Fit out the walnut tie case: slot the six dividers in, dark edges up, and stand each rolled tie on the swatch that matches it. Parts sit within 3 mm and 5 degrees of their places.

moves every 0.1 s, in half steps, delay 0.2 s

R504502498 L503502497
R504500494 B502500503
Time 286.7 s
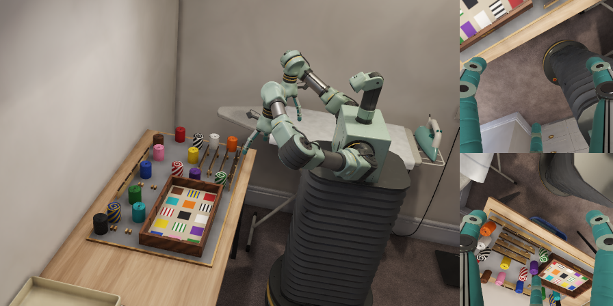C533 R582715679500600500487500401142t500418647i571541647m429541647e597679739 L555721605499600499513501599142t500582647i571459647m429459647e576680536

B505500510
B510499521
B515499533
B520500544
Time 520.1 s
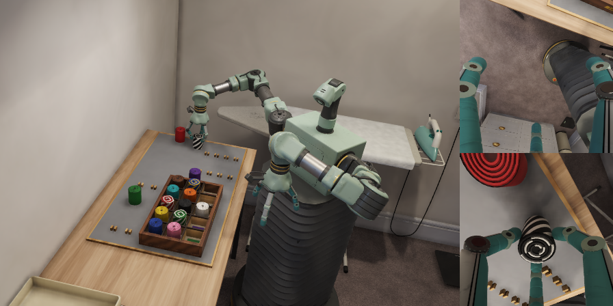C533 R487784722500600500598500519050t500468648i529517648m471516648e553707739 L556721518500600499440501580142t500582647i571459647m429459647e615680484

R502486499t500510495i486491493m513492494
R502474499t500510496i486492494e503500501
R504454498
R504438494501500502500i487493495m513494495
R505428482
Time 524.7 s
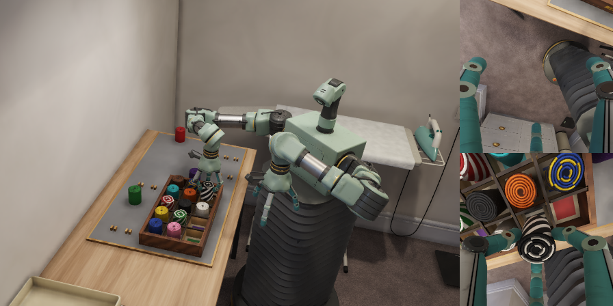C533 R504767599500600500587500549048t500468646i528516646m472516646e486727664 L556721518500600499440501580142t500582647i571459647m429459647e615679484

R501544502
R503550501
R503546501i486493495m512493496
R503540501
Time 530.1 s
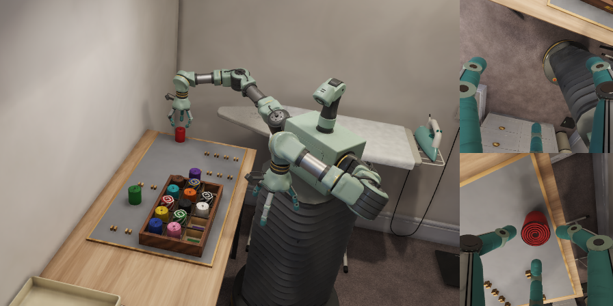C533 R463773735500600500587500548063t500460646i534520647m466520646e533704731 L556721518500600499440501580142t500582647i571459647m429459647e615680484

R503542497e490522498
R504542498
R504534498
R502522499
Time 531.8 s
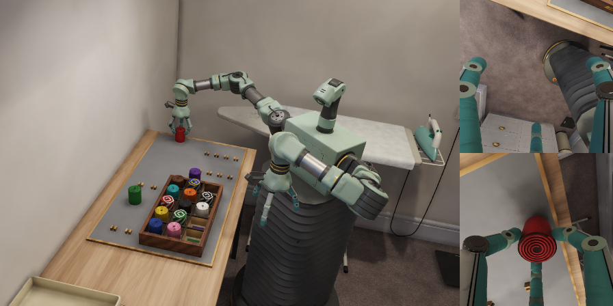C533 R463784734500600500587500549049t500468646i528516646m471516646e532708731 L556721518500600499440501580142t500582647i571459647m429459647e615680484

R506436493
R510428480
R518428463
R528440436
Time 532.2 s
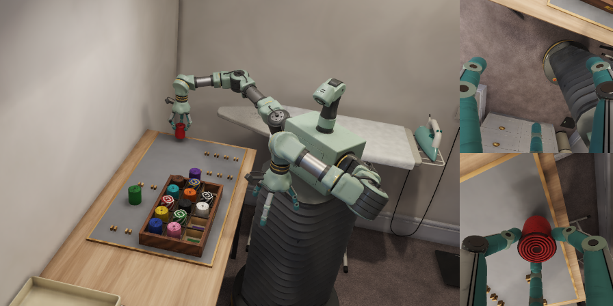C533 R463776734500600500587500548049t500468646i528516646m472516646e533706732 L556721518500600499440501580142t500582647i571459647m429459647e616680484

R536456411e524486509
R546470389e519496509
R551478375
R553482370
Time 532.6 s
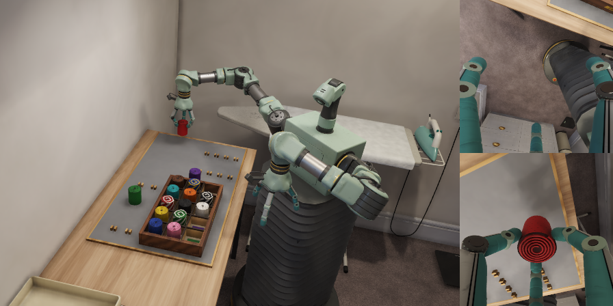C533 R467767723500600500587500548049t500468646i528516646m472516646e537702733 L556721518500600499440501580142t500582647i571459647m429459647e616680484

R553484367
R553486366
R555486367e468520488
R555486367
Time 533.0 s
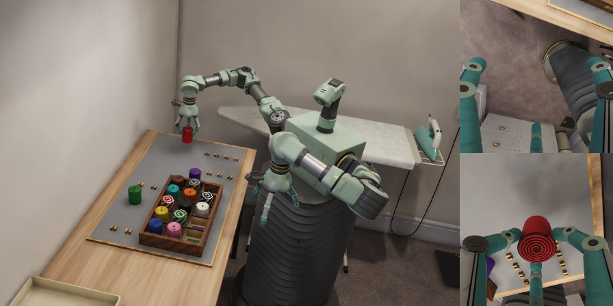C533 R476764701500600501587500548049t500468646i528516646m472516646e539702734 L556721518500600499440501580142t500582647i571459647m429459647e615680484

R555484367
R553486367
R553486367
R553486366
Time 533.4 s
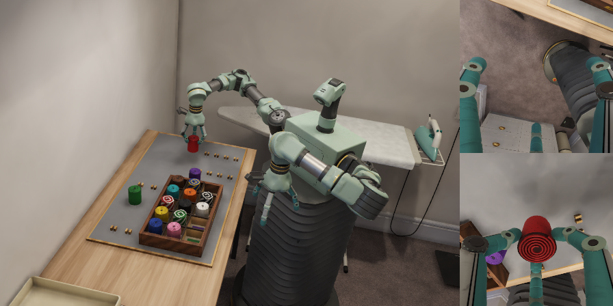C533 R484763678500600501587500548049t500468646i528516646m472516646e533705731 L556721518500600499440501580142t500582647i571459647m429459647e615679484

R555484367
R555484367
R553484367
R553486367
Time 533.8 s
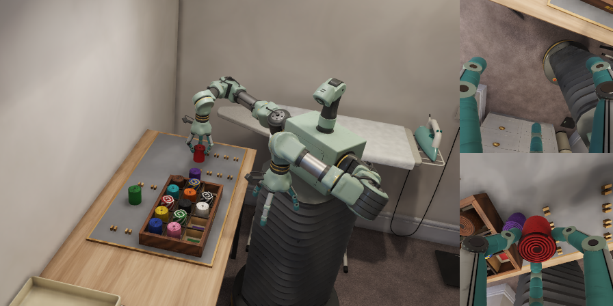C533 R493761656500600501587500548049t500468646i528516646m472516646e518712722 L556721518500600499440501580142t500582647i571459647m429459647e615679484

R553486367e399540362
R551492375
R546498389
R537512413e453516398
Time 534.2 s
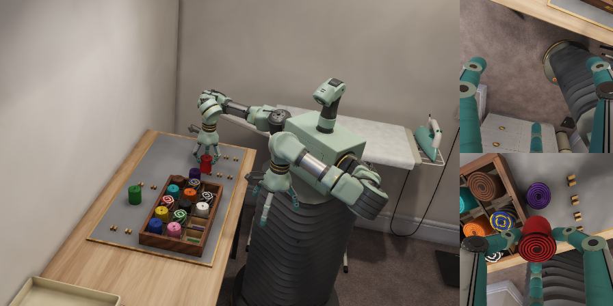C533 R501759633500600500588500548049t500468646i528516646m472516646e500722702 L556721518500600499440501580142t500582647i571459647m429459647e615679484

R528524436e472514429
R519532465e487520466
R510532484
R505526496
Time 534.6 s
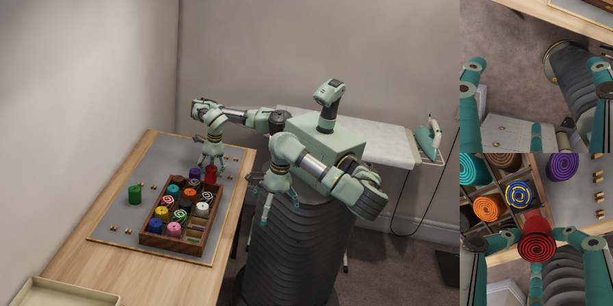C533 R507761619500600501588500548049t500468646i528516646m472516646e491725684 L556721518500600499440501580142t500582647i571459647m429459647e615680484

R502518499
hold
hold
hold
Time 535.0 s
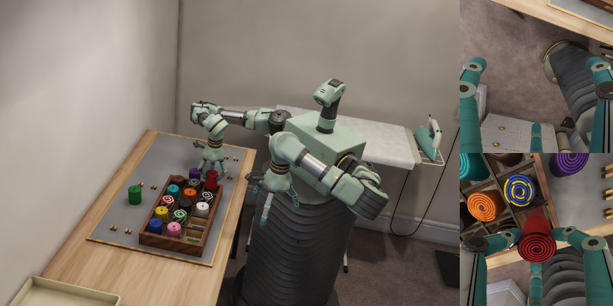C533 R507766617500600500588500548049t500468646i528516646m472516646e490728682 L556721518500600499440501580142t500582647i571459647m429459647e615680484

hold
R503498501
R503502501
R503508501i487494496m513495496
R504514500
R504524498
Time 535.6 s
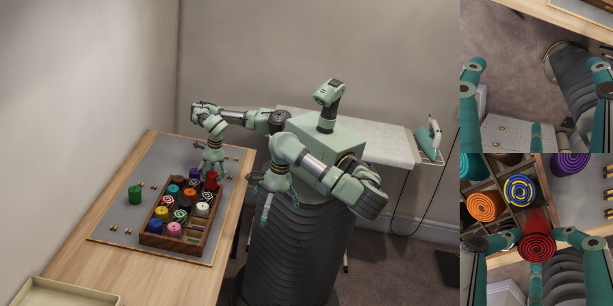C533 R507767617500600500587500548049t500468646i528516646m472516646e491728682 L556721518500600499440501580142t500582647i571459647m429459647e615680484

R504534498
R502544499
R503548501
R503546501498500501500
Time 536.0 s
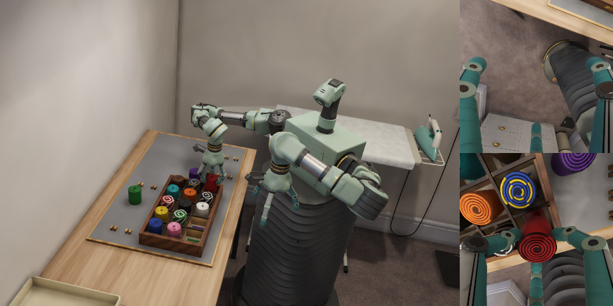C533 R508771617500600500588500548049t500468646i528516646m472516646e491730682 L556721518500600499440501580142t500582647i571459647m429459647e615680484

R503540501
R503528501
R503516501
R503506501
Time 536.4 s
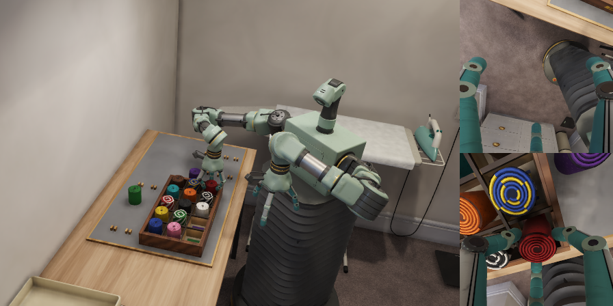C533 R508779617500600500588500548049t500468646i528516646m472516646e493735684 L556721518500600499440501580142t500582647i571459647m429459647e615680484

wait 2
Rt500507498i490495497m510495497
Rt500502499i496498499m503498499
Rt500499500i501500500m499500500
R502496499t500498500i502501500m498501500
R502488499t500497500i503502500m497502500
R501476502t500496500i503502500m497502500
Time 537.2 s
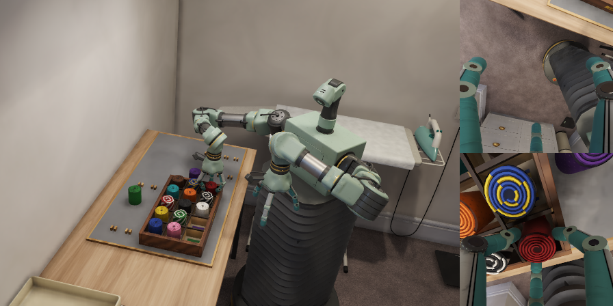C533 R508781617500600499588500548051t500467646i530517647m471517646e493736685 L556721518500600499440501580142t500582647i571459647m429459647e615680484

R497460508t500495500i504503500m496503500
R491448515500502500500i503502500m497502500
R480446533500504500500
R467454553500506500500 L503498501
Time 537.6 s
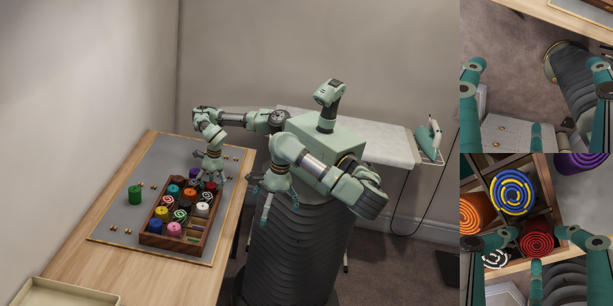C533 R507777618500600499588500548060t500462646i533519647m467519646e493734685 L556721518500600499440501580142t500582647i571459647m429459647e615680484

R450470578500508500500
R439482592500510500500
R435496598500512500500
R439504592501510502500
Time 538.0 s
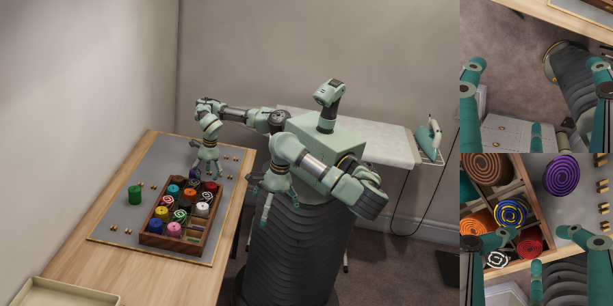C533 R501770627500600499589500545063t500461646i534520647m466520646e495728693 L556721518500600499440501580142t500582647i571459647m429459647e615680484

R452510573503508501500
R465512553503506501500
R480510529
R491508515
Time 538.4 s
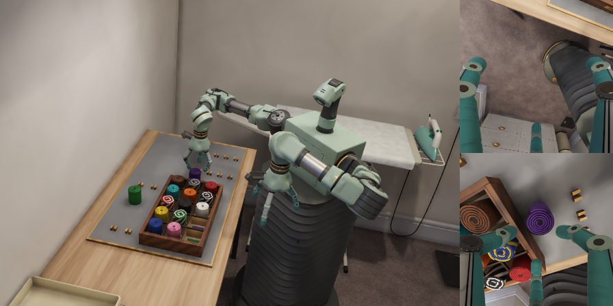C533 R491771642500600500592500540063t500461646i534520647m466520646e505723709 L556721518500600499440501580142t500582647i571459647m429459647e615680484

hold
hold
hold
R504502498
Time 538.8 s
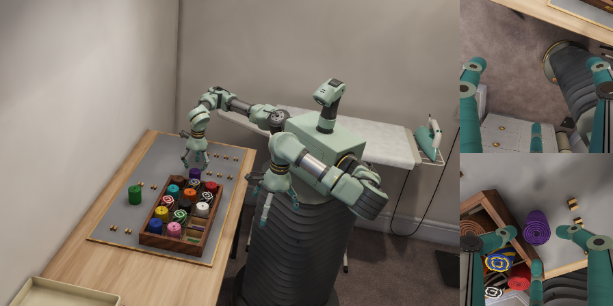C533 R489773644500600500592500539063t500461646i534520647m466520646e507721712 L556721518500600499440501580142t500582647i571459647m429459647e615680484

R504510498498500501500
R504522498
R504534498
R504542498
R504544498
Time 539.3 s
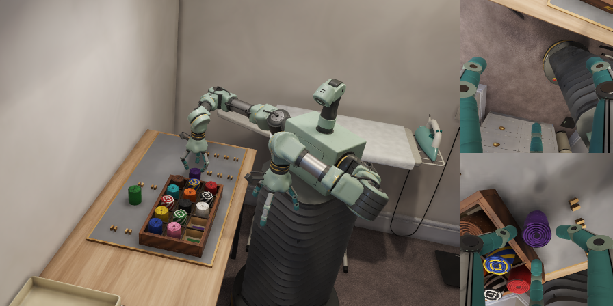C533 R489775644500600500592500539063t500461646i534520647m466520646e508722712 L556721518500600499440501580142t500582647i571459647m429459647e615680484

R502534499
R503524501
hold
hold
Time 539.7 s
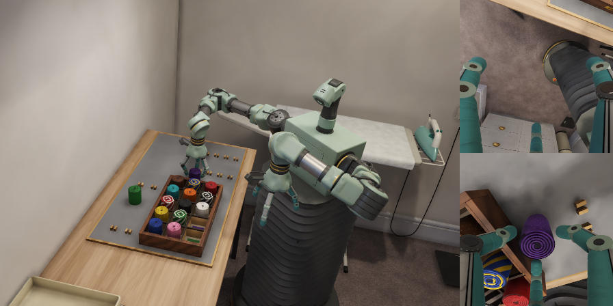C533 R489783644500600499592500539063t500461646i534520647m466520646e508723712 L556721518500600499440501580142t500582647i571459647m429459647e615680484

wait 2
R502498499500498500500t500508500i493496500m507496500
Rt500511500i490494500m510494500
Rt500511500i489494500m510494500
Rt500505500m504497500
